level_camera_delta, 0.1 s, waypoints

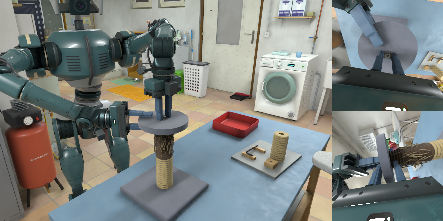R -58 314 722, 99 1 -13, -1 100 0, 32. L -11 293 716, 0 100 0, 76 0 65, 24. Base. Camera 587, 0 36 93, 100 1 0

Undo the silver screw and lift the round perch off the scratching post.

R499500500500500500468 L500500500500500499496 B500500500
